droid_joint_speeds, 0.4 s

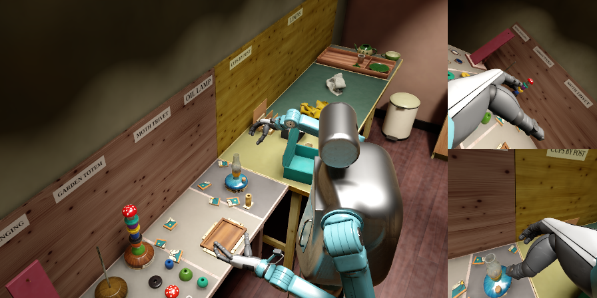R joints -34 45 48 121 44 -58 72, 369 -547 287, 54 29 -79, 47 -88 0, 65, tips 15 7 124, 24 87 126, 6 87 126. L joints -23 14 -14 128 27 -6 71, 386 102 296, 51 -86 7, -86 -51 0, 96, tips 15 12 123, 21 -106 124, 4 -106 125. Torso joints 410. Base. Camera 237 1050 1458, 14 -78 -61, -99 -17 -1

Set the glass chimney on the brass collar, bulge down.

done
